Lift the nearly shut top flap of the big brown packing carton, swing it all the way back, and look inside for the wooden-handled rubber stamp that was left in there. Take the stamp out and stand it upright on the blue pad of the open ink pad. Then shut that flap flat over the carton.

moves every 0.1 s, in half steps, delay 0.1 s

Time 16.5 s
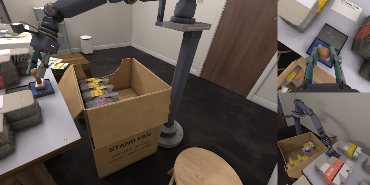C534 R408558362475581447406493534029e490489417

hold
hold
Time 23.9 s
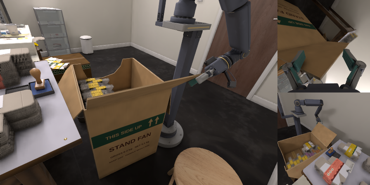C534 R558561374421557478482444419096e555471373

R426472581520514497500
R418484575517512498500e423474519
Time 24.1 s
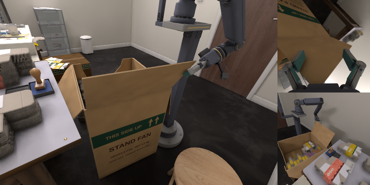C534 R551557382421560486477450417096e547466375

R414490570515510497500e420482524
R411500567515510497500e423484527
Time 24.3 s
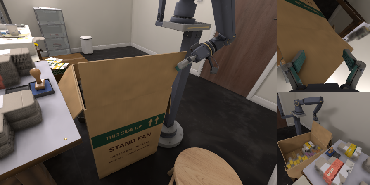C534 R544556388421561491474454415096e543465376

R409508563514510498500e426492529
R411520562512510499500e431504529
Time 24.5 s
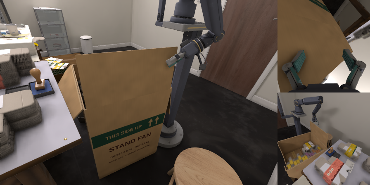C534 R532556398422563499470460413096e530463381

R417530560510508498500e435516529
R424542560508506497500e439530527
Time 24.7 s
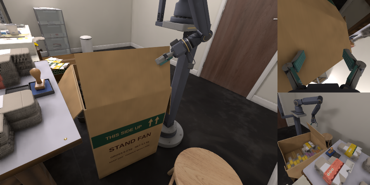C534 R522559404422563504466464413096e523464384

R430554561506506497500e444544525
R440566559504506497500e451560524
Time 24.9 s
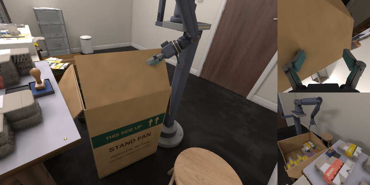C534 R514564411423564508464467413096e516469387

R452576554502504496500e457572523
R463582546499502497500
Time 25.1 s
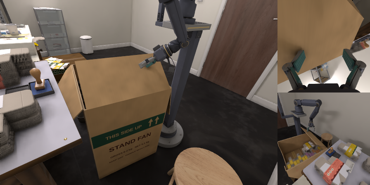C534 R507572417424564510462468413096e511477390

R472582537497502496500
R480570526496500495500
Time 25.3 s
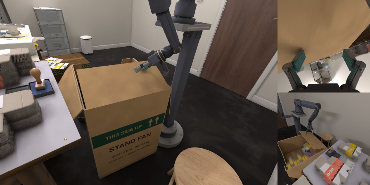C534 R504579421424565510461468414096e510482391

R487552516
R493538510
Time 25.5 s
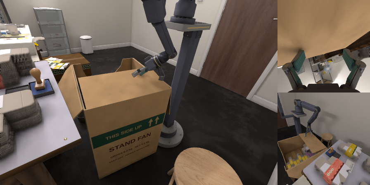C534 R502587424425566509461467414096e508490393

R495530506498502499500
R498516504
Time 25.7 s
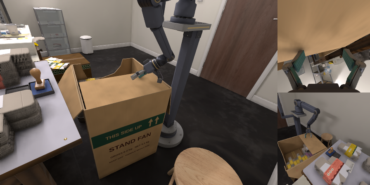C534 R501592426425566509460467414096e508495394

R500506500498500499500
R499504497
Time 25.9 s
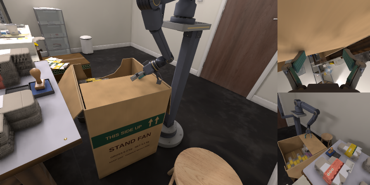C534 R501593426426566510460467414096e508495394

hold
R499500497
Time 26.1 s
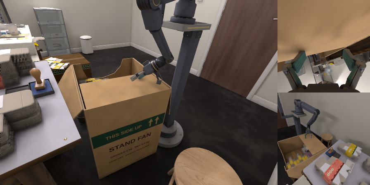C534 R501593426426566510460468414096e508495394

R502482496
R506462497
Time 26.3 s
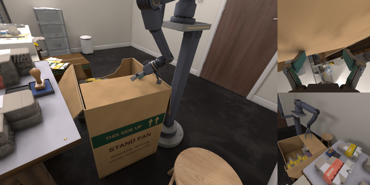C534 R501593426426567510460468414096e508495394

R511438497
R514422498
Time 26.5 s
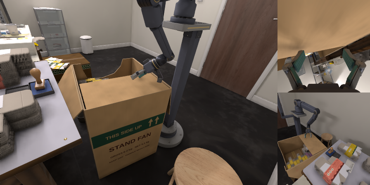C534 R501589426426567509460467415096e508492394

R514418498
R512422499
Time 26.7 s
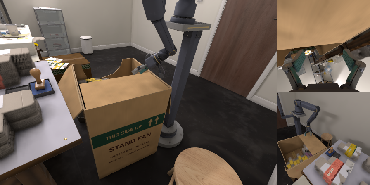C534 R503581426426567509460467415096e508484393

R510438498
R505458498e500462504
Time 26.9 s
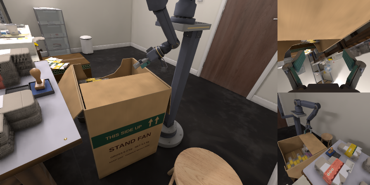C534 R505570426426567509460467415096e509473393

R503480499
R500494500
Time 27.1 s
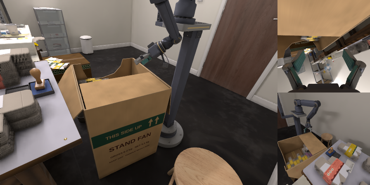C534 R505567425426567509460467415096e508471393

hold
hold
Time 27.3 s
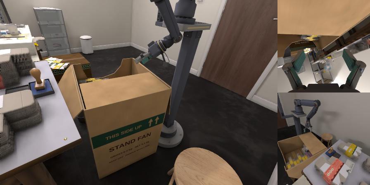C534 R505567426426567509460467415096e508471393

hold
hold
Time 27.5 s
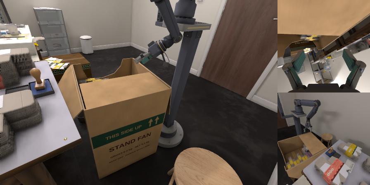C534 R505566426426566509460467415096e508471393

hold
hold
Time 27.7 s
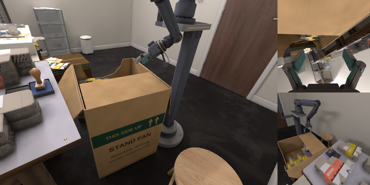C534 R505566426426566509460467415096e508471393

hold
hold
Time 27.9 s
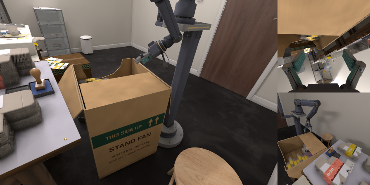C534 R505567426426566509460467415096e508471393

done
